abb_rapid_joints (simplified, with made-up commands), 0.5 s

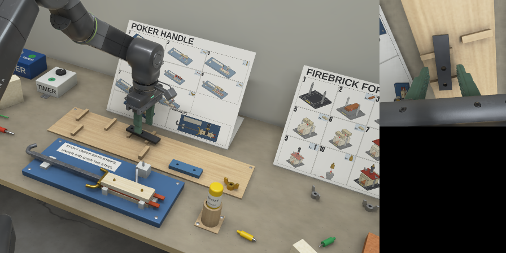R joints 42 58 66 0 56 92, 468 -458 54, 0 0 -100, -72 69 0, 44. Torso joints 472. Base. Camera -494 -298 772, 77 -24 -59, -23 -97 10
MoveAbsJ [42.1,58.0,66.2,0.0,55.9,91.8], v10, fine, tool0;
g_MoveTo 43.7;
Set_torso [471.5];
Set_base [0.0,0.0,0.0];

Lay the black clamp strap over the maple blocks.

MoveAbsJ [42.2,60.2,66.7,0.0,53.2,91.7], v60, fine, tool0;
Set_base [0.1,0.1,0.0];
